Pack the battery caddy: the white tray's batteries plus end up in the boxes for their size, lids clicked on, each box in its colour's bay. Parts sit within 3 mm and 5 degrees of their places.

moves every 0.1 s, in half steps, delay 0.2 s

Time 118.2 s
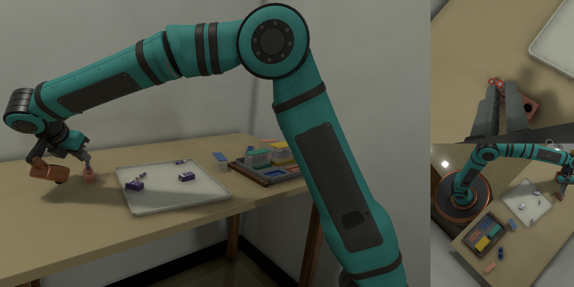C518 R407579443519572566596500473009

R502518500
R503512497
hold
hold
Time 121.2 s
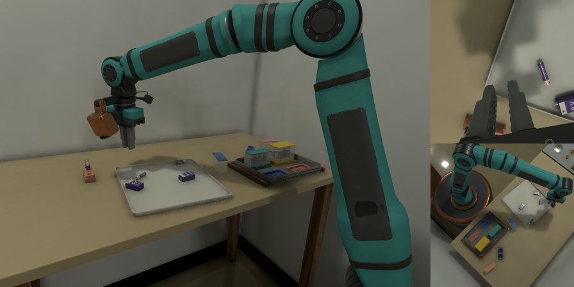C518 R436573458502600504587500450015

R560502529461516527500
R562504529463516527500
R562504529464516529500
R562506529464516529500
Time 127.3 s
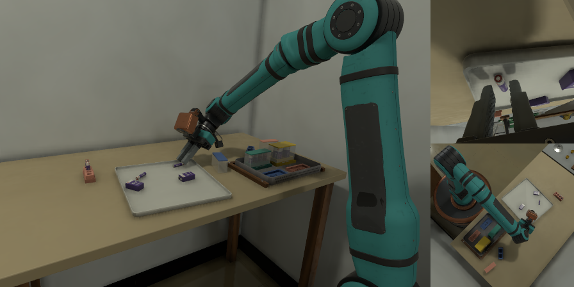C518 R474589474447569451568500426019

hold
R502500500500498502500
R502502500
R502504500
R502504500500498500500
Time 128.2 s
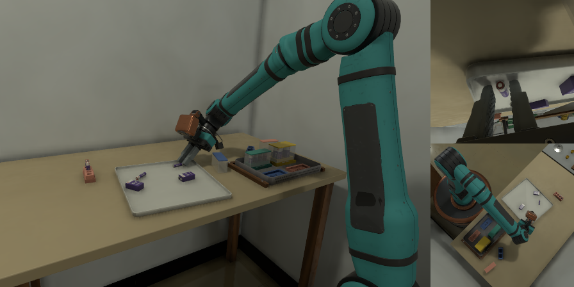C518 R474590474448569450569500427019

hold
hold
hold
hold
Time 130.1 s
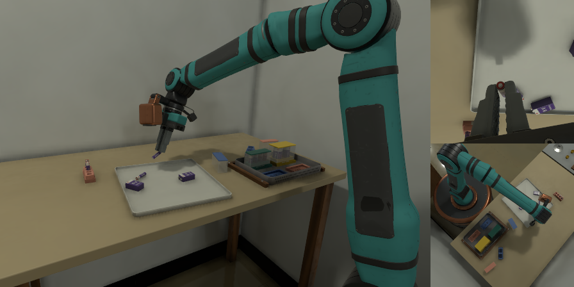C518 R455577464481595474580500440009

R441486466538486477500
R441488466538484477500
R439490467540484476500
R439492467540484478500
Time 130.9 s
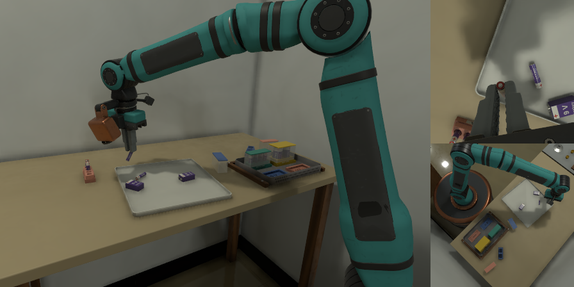C518 R435574453508598517589500455009

R439498467543484482500
R441496466543484484500
R441500466542486484500
R441502466542486486500
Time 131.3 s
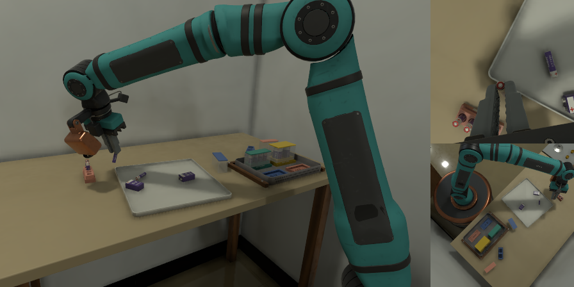C518 R426574449515591538592500462009

R441504466537488489500
R445508468531488491500
R457512473521492493500
R469516481
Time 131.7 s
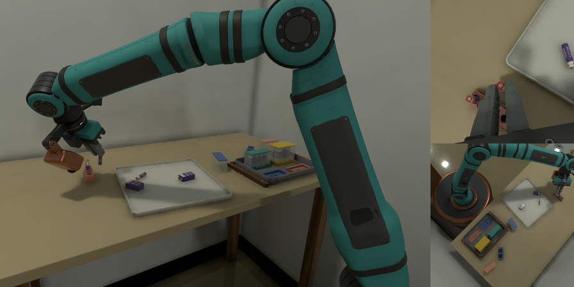C518 R416574443519579559595500469009

hold
hold
R500498498
hold
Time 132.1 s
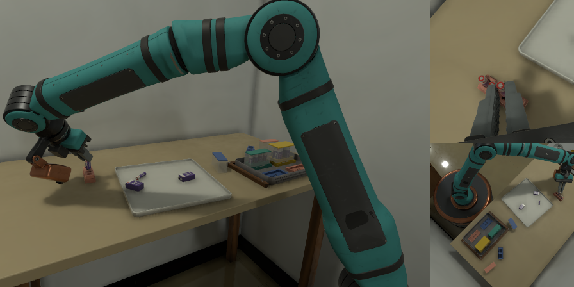C518 R409577440519572566596500473009

hold
R502502500
R502508500
R502516500
R502520500
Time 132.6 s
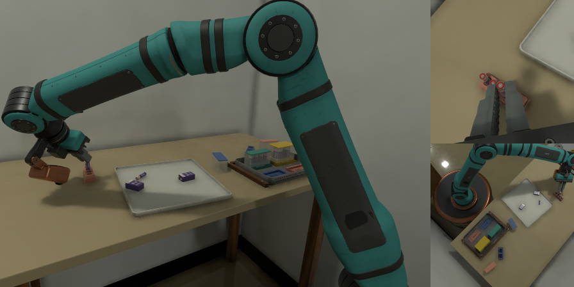C518 R409577439519572566596500473009

R502522500
R502520500
R504516499
R504512499
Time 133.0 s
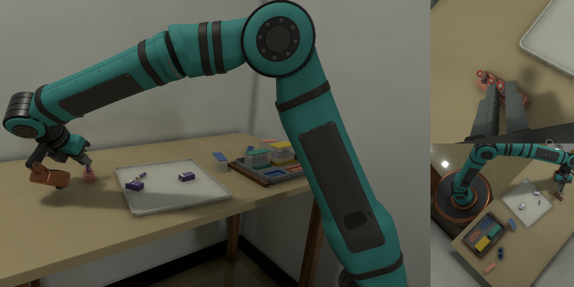C518 R409581440519572566596500473009

hold
hold
hold
hold
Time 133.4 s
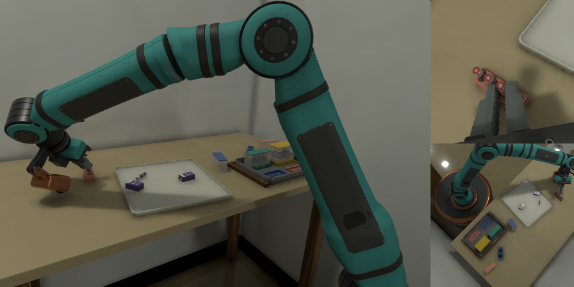C518 R409583440519572566596500473009

R501496498500500500510
R501496498500500500506
hold
hold
R502492500
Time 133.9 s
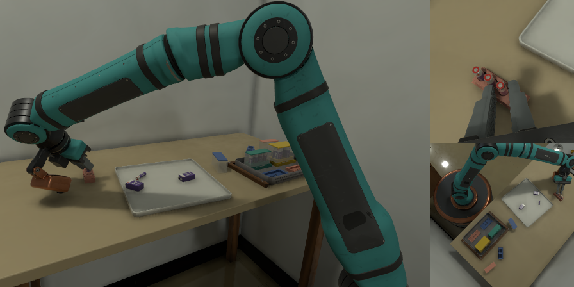C518 R409584440519572566596500473015

R502482500
R506466501
R513446501
R535442502499500502500
R571450504497500503500
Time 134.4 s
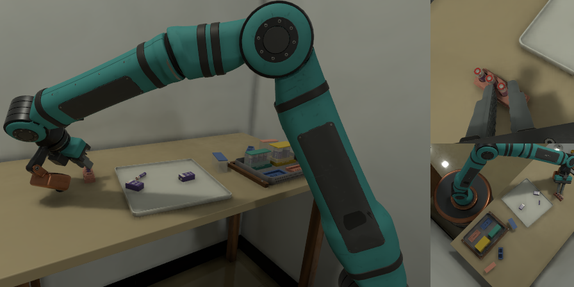C518 R409582440519572566596500473015

R604470507491502504500
R623492508483506506500
R629512509475508508504
R625528508471508509500
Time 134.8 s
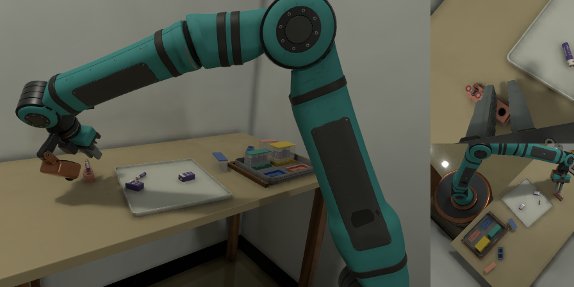C518 R421574441518575564596501472015

R610538505473506508500
R587544502477506507500
R560544502482504504500
R535538500488504503500
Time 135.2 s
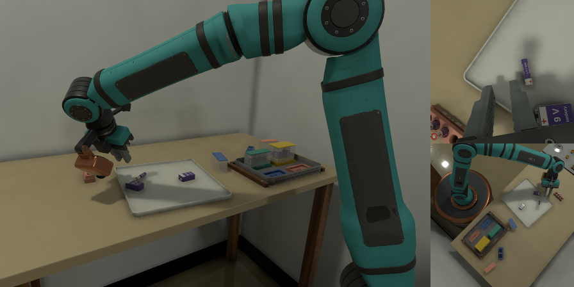C518 R438578442517583553595501469019

R518526500
hold
R506504499
hold
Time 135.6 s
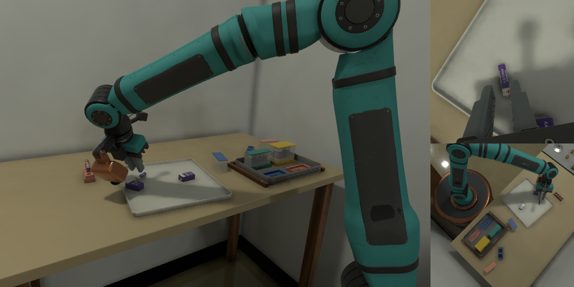C518 R446585442516587546594500467019

hold
R502496500
R502498500
R502504500
R502514500
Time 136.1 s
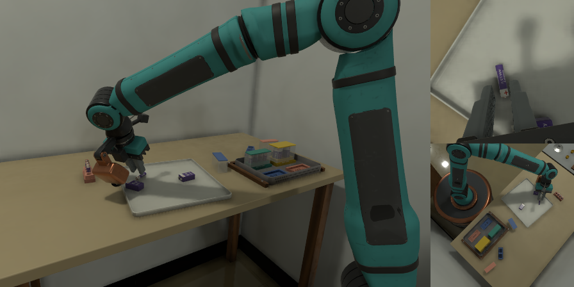C518 R446586442516587546594500467019

R502520500
R500522500
R500518500
R502512500
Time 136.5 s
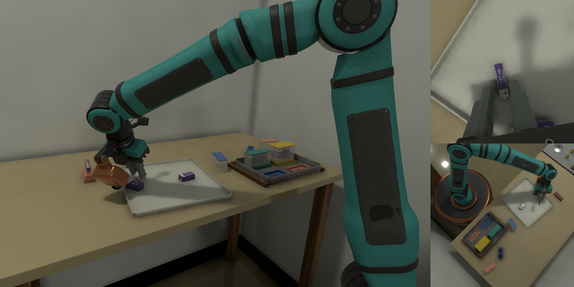C518 R446588442516587546594500467019

R502506500
hold
hold
R502498500500500500481
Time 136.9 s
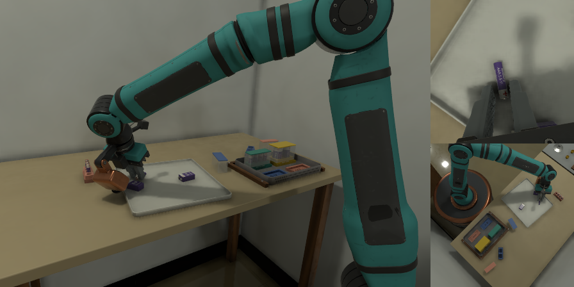C518 R446590443516587546594500467019

hold
hold
hold
hold
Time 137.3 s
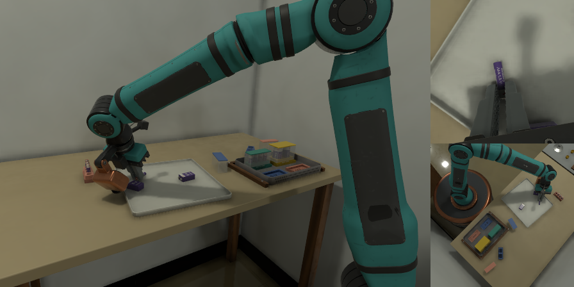C518 R446591443516587546594500467009

hold
R502484500
R501470498499502502500
R500460498493510504500
R495458497487520505500
R491462498479528509500
R489468496476534512500
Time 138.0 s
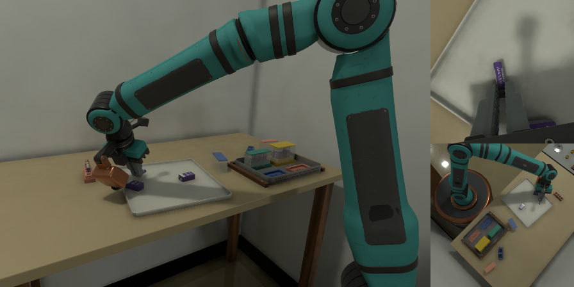C518 R446587442516588545594500465009

R487472497475538514500
R485476497475540516500
R483480496475540518500
R483480496476540520500
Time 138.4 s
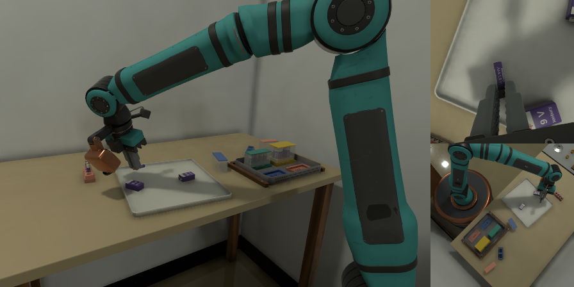C518 R444582442518594530586500449009

R483482496476540522500
R483482496479540523500
R481484496479540523500
R480484494481540525500
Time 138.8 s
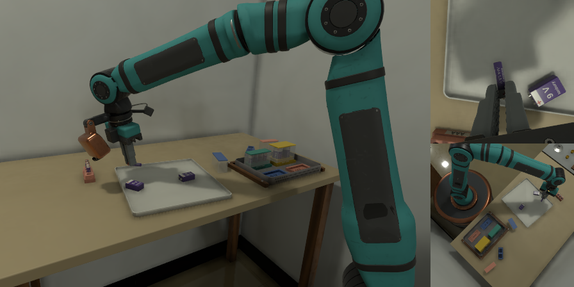C518 R441579442513598513572500431009

R478484495482540527500
R478486495484540528500
R478486495486540528500
R481488496488540527500
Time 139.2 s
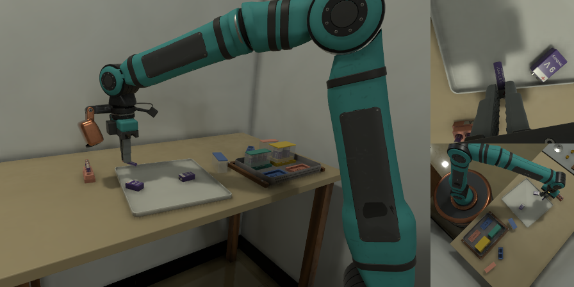C518 R437577441501600500554500416009

R478488495488538529500
R478488495491538531500
R478488495493540532500
R478490495493540532500
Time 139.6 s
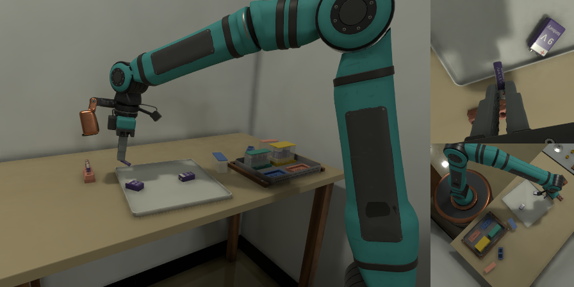C518 R433576440485599494534500406009

R478492495495540532500
R478492495497540531500
R478492495499540531500
R478492495501540533500
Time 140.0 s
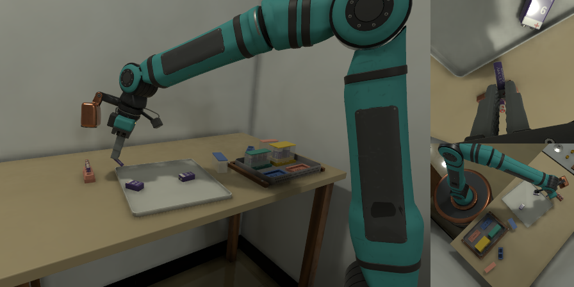C518 R429575439466594496512500401009

R478492493503540532500
R478494493505540532500
R478494493507538531500
R478494495509538529500
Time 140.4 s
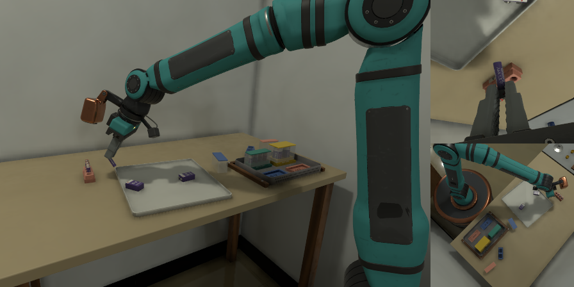C518 R425574439449586507486500401009

R480496494508534527500
R483496496507530523500
R487498497508524519500
R488496494508520517500
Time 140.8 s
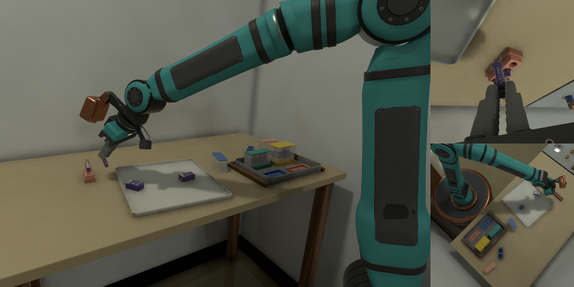C518 R421574438440577521468500405009

R491496496508518515500
R491496496505518513500
R491496496505516511500
R491498496507516511500
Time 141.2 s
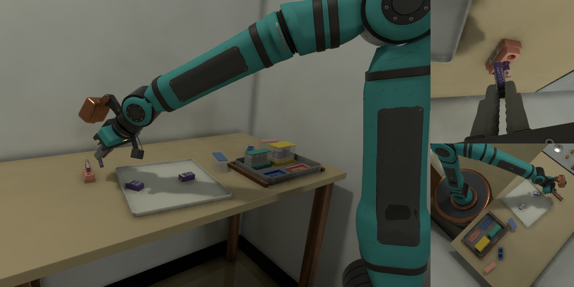C518 R419574438436569533455500411009

R493498497507514511500
R493498496507516511500
R493500497507516511500
R491500498509518512500
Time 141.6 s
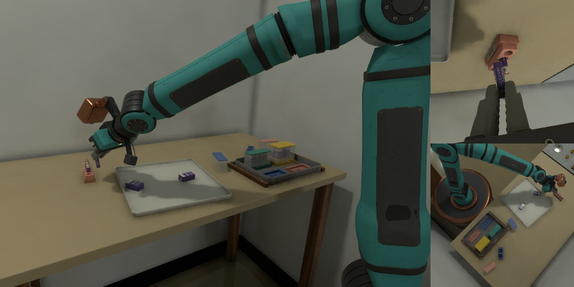C518 R417574437435564541447500415009

R489500496509520514500
R487498495511522514500
R483500496511524514500
R483504496511522514500
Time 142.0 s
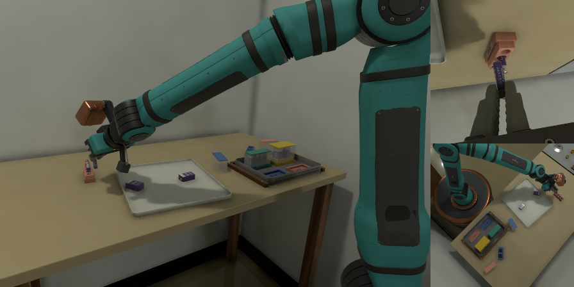C518 R416575437436559549440500420009

R483510496511518512500
R487512497509514510500
hold
R498504499
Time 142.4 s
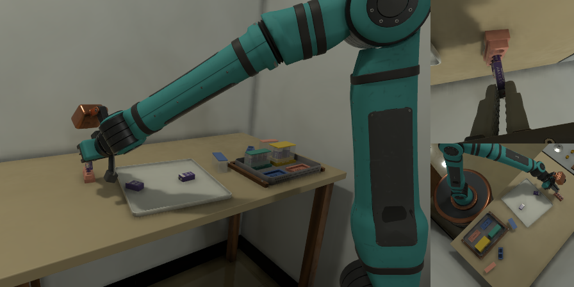C518 R413576436438551560430500428009

hold
hold
hold
R502502500
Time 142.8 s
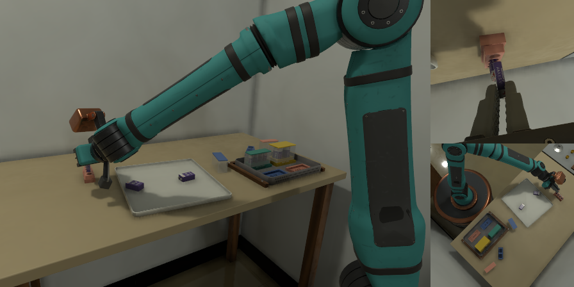C518 R411577436439548563428500431009

R502508500
R502516500
R502520500
R504522499
R504522499
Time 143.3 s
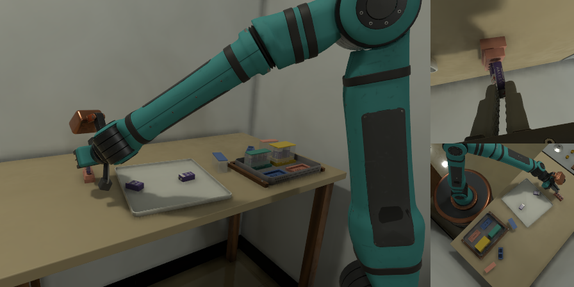C518 R411579436439548563428500431009

R502516500498500500500
R502512500
hold
hold
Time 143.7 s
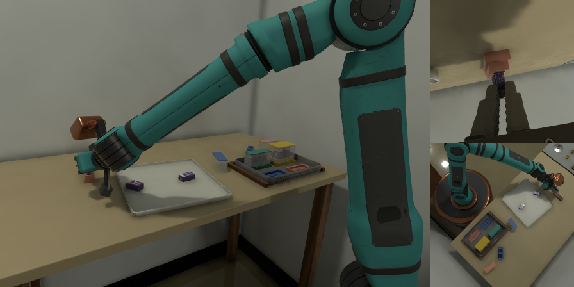C518 R412583436439548563428500431009

hold
hold
R502496500500500502510
R502496500500500502506
hold
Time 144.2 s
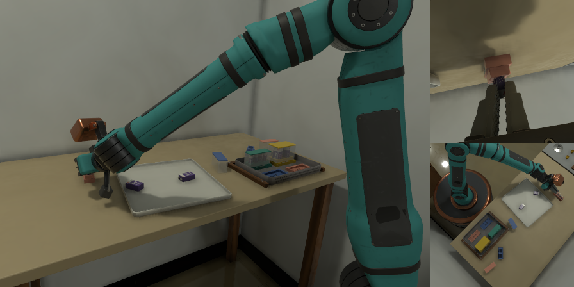C518 R411584436439549563428499431009

R502498500500500500500
R502490500
R502478500
R509462504
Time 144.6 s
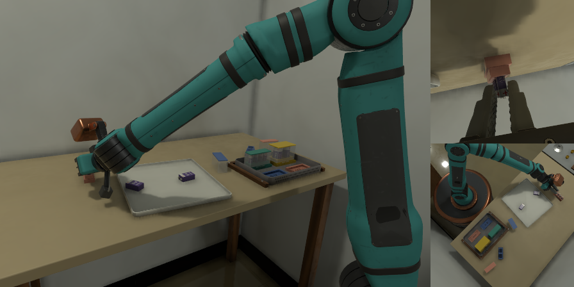C518 R411584436439548563428499431015

R521450512
R548448528500500498500
R577456548495502495500
R599470565492504492500
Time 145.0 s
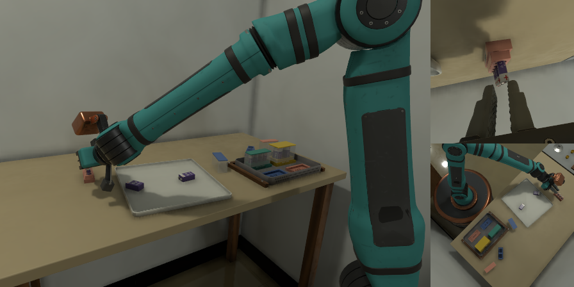C518 R413578437439549563428499431015

R611480573487506489500
R614486574484506485540
R611490571482506486540
R606490570482508486540
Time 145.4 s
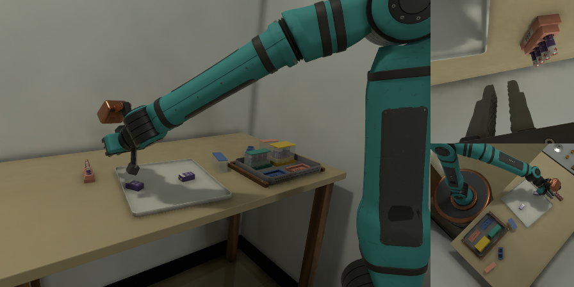C518 R428574448443555561426499432015

R604492566484508485540
R602494567484508483531
R604494566482506484500
R606494568482508484500
